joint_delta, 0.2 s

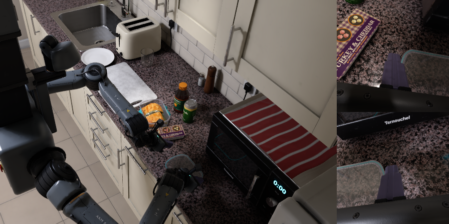R joints 44 70 -53 114 -39 -38 -75, 588 -350 57, 77 3 -64, 1 -100 -3, 0. L joints 95 -11 -106 78 -73 -42 0, 582 -123 71, 77 -2 -64, 1 -100 3, 0. Torso joints 480. Base. Camera -83 -979 1318, 43 58 -69, 84 -55 7

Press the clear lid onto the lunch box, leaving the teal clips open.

R487491490485533498474501 L479491479472538493475501 B500500500
